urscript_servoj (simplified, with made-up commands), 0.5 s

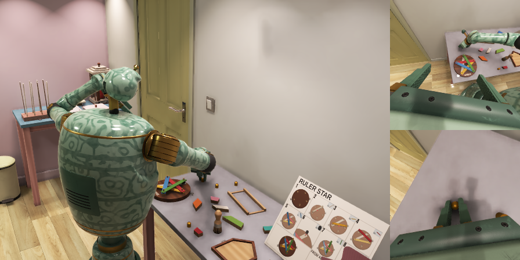R joints 66 12 -78 51 65 -60 -132, 649 -95 20, 43 12 -89, 25 -97 -1, 17. L joints 80 66 -35 134 127 -102 -130, 403 208 435, 48 -46 -75, -73 -68 -6, 110. Torso joints 347. Base. Camera -950 -943 970, 82 46 -34, 50 -87 2
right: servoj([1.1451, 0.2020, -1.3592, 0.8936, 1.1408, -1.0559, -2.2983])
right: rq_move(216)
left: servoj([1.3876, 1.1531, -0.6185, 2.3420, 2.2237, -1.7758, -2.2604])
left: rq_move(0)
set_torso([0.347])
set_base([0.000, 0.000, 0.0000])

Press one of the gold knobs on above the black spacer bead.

right: servoj([1.1965, 0.2718, -1.3368, 1.0659, 1.1912, -1.2059, -2.1956])
right: rq_move(255)
set_base([0.000, 0.000, 0.0002])
